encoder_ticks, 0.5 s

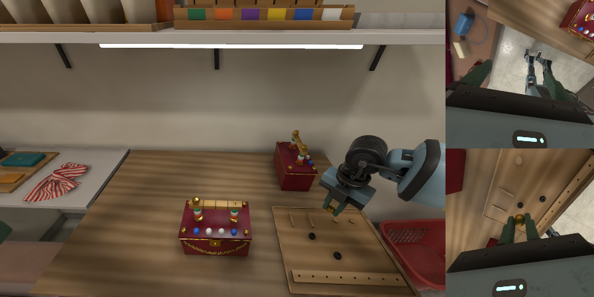R joints 90 70 -80 112 -98 86 -80, 424 -372 947, 0 0 -100, -85 -53 0, 21. L joints 133 69 -75 130 -56 112 -111, 289 301 1205, 0 0 -100, 0 -100 0, 110. Torso joints 474. Base. Head -7 37. Camera 153 -10 1408, 79 -10 -60, -12 -99 0
3076,2843,1137,3321,936,3030,1134,21,3556,2834,1192,3529,1407,3321,784,110,474,0,0,2048,1969,2471

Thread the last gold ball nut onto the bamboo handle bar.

3148,2668,1164,3346,979,3138,1093,0,3554,2835,1191,3530,1406,3320,783,110,475,0,0,2048,1968,2472
